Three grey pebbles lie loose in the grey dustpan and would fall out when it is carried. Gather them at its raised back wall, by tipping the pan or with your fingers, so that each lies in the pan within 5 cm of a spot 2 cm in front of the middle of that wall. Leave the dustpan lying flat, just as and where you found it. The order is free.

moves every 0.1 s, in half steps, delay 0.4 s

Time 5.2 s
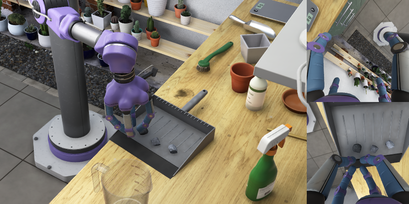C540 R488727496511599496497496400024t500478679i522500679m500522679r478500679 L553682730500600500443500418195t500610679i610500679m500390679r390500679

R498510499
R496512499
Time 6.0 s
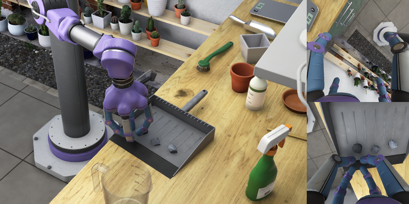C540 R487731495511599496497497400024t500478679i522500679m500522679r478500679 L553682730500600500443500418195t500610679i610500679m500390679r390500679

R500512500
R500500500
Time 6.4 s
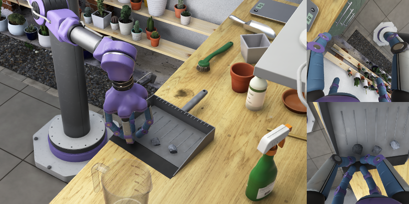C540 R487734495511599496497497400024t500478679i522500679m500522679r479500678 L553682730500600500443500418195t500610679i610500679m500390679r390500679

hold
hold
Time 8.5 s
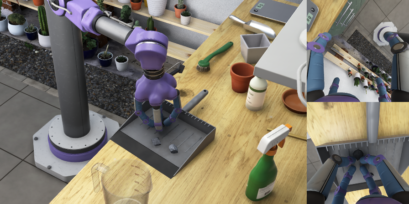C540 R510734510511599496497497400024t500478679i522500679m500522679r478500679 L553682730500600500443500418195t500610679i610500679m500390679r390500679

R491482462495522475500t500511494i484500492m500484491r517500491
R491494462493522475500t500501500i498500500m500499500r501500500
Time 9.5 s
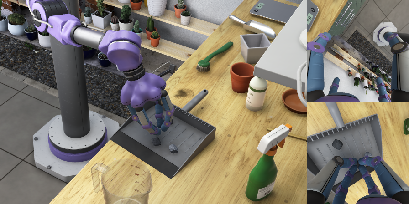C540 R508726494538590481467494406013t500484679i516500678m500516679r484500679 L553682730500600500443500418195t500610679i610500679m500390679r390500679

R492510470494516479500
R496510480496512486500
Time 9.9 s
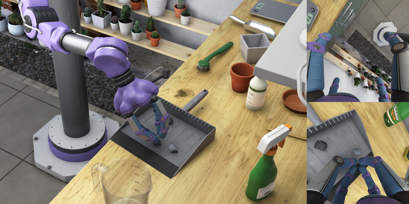C540 R506725485550581469450497413013t500484679i516500678m500516679r483500679 L553682730500600500443500418195t500610679i610500679m500390679r390500679

hold
R500504500
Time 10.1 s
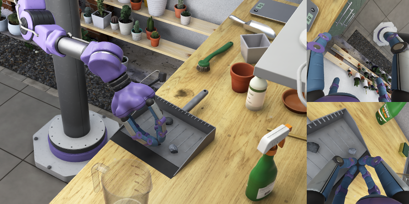C540 R505726482554576464445499416013t500484679i516500678m500516679r483500679 L553682730500600500443500418195t500610679i610500679m500390679r390500679

R502516501
R501530502
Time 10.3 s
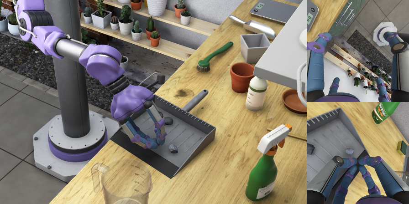C540 R506726481555574462443500418013t500484679i516500678m500516679r483500679 L553682730500600500443500418195t500610679i610500679m500390679r390500679

R503530503
R505520506
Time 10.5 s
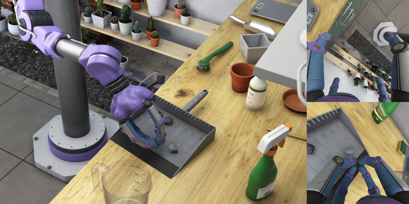C540 R506726481555574462443500418013t500484679i516500678m500516679r483500679 L553682730500600500443500418195t500610679i610500679m500390679r390500679

R515508519
R525504535
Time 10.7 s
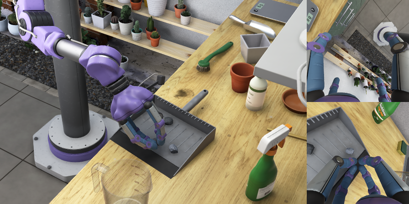C540 R506727481555574462443500418013t500484679i516500678m500516679r483500679 L553682730500600500443500418195t500610679i610500679m500390679r390500679

R536500546
R540500554
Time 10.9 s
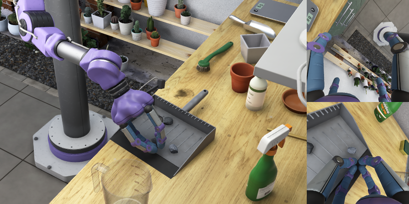C540 R506731481555574462443500418013t500484679i516500678m500516679r483500679 L553682730500600500443500418195t500610679i610500679m500390679r390500679

R542500554
R540502554
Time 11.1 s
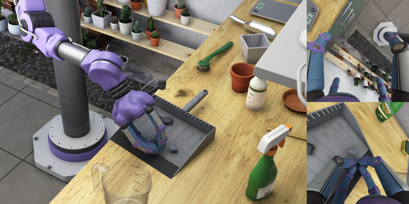C540 R507732483555574462443500418013t500484679i516500678m500516679r483500679 L553682730500600500443500418195t500610679i610500679m500390679r390500679

R531500543
R521498527
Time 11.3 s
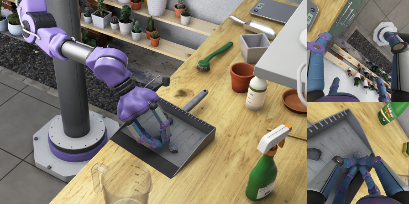C540 R511732487555574462443500418013t500484679i516500678m500516679r483500679 L553682730500600500443500418195t500610679i610500679m500390679r390500679

R508492509
R498486491499498498500
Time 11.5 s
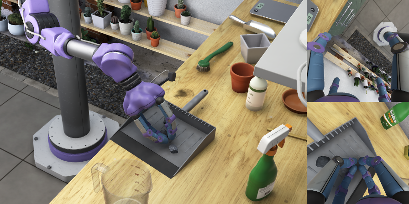C540 R515732493555574462443500418013t500484679i516500678m500516679r483500679 L553682730500600500443500418195t500610679i610500679m500390679r390500679

R496468459495492490500
R496458430492484485500
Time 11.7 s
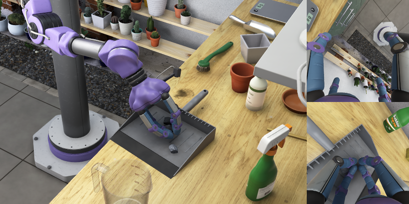C540 R519732498555574462443500418013t500484679i516500678m500516679r483500679 L553682730500600500443500418195t500610679i610500679m500390679r390500679

R499466412489480480500
R498484410488478478500
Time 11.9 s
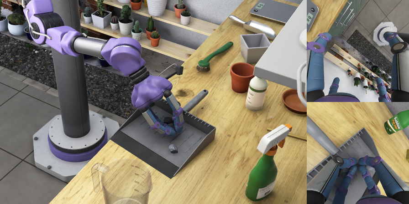C540 R520732500555574462443500418013t500484679i516500678m500516679r483500679 L553682730500600500443500418195t500610679i610500679m500390679r390500679

R496500422489480480500
R497508434491486483500
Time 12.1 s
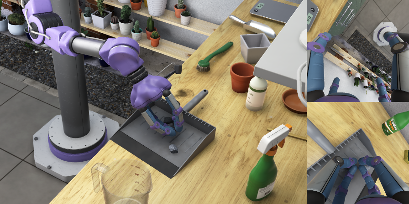C540 R520729496558572462445500417013t500484679i516500678m500516679r483500679 L553682730500600500443500418195t500610679i610500679m500390679r390500679

R497510461493492488500
hold
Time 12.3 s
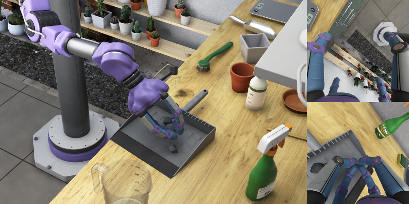C540 R520725487565567464451500413013t500484679i516500678m500516679r483500679 L553682730500600500443500418195t500610679i610500679m500390679r390500679

R499502498
hold
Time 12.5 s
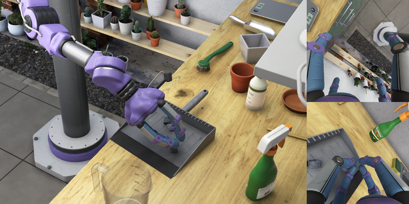C540 R520724479572560467458500409013t500484679i516500678m500516679r483500679 L553682730500600500443500418195t500610679i610500679m500390679r390500679

hold
R500512500
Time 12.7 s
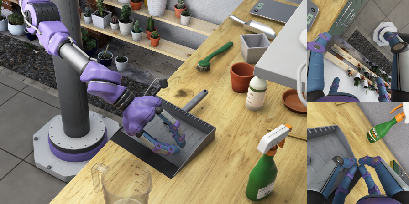C540 R520725474576556468461500408013t500484679i516500678m500516679r483500679 L553682730500600500443500418195t500610679i610500679m500390679r390500679

R502524499501500502500
R502528501
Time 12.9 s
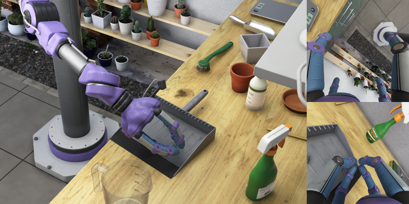C540 R519725474577555468461500408013t500484679i516500678m500516679r483500679 L553682730500600500443500418195t500610679i610500679m500390679r390500679

R503518505
R508510523500498500500
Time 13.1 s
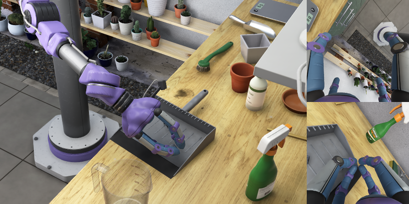C540 R520725474577555467461500408013t500484679i516500678m500516679r483500679 L553682730500600500443500418195t500610679i610500679m500390679r390500679

R516502543500496500500
R521504561500492500500
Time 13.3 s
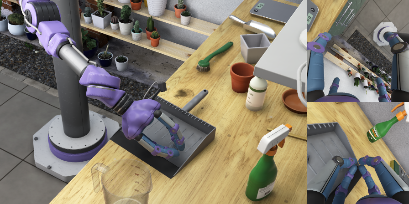C540 R520728474576556468461500408013t500484679i516500678m500516679r483500679 L553682730500600500443500418195t500610679i610500679m500390679r390500679

R524500568500490500500
R527500571500490500500
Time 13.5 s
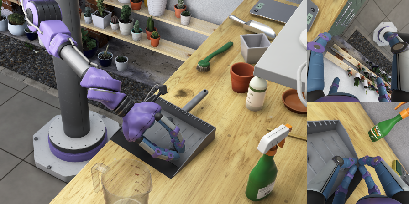C540 R520730474576557468461500408013t500484679i516500678m500516679r483500679 L553682730500600500443500418195t500610679i610500679m500390679r390500679

R526500566501492498500
R520502552501494498500
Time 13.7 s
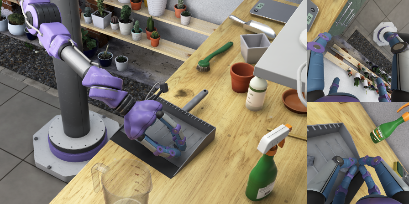C540 R522730478576557469462500407013t500484679i516500678m500516679r483500679 L553682730500600500443500418195t500610679i610500679m500390679r390500679

R512500535500494500500
R504492514
